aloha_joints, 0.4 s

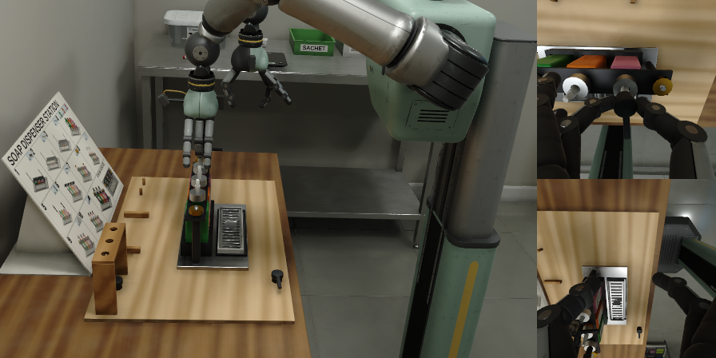R joints 131 50 -121 133 -74 19 -16, 400 -240 262, 0 0 -100, -100 -9 0, 59, tips 0 -39 145, 23 102 129, 0 37 147, -23 103 129. L joints 116 -6 -122 87 -57 28 -90, 510 -70 200, 0 1 -100, -5 -100 -1, 16, tips 0 17 143, 23 -78 145, 0 -17 145, -23 -78 145. Torso joints 833. Base. Camera 452 1257 764, -7 -90 -43, -100 5 6
[2.032, -0.105, -2.127, 1.516, -0.994, 0.482, -1.562, 0.13, 0.000, 0.017, 0.143, 0.023, -0.078, 0.145, 0.000, -0.017, 0.145, -0.023, -0.078, 0.145, 2.281, 0.877, -2.120, 2.330, -1.289, 0.324, -0.286, 0.47, 0.000, -0.039, 0.145, 0.023, 0.102, 0.129, 0.000, 0.037, 0.147, -0.023, 0.103, 0.129, 0.833, 0.000, 0.000, 0.000]

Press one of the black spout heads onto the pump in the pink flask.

[2.032, -0.102, -2.128, 1.524, -0.997, 0.481, -1.560, 0.02, 0.000, 0.006, 0.139, 0.023, -0.078, 0.145, 0.000, 0.000, 0.138, -0.023, -0.078, 0.145, 2.283, 0.875, -2.118, 2.331, -1.290, 0.327, -0.283, 0.47, 0.000, -0.039, 0.145, 0.023, 0.102, 0.130, 0.000, 0.038, 0.147, -0.023, 0.103, 0.129, 0.832, 0.000, 0.000, 0.000]
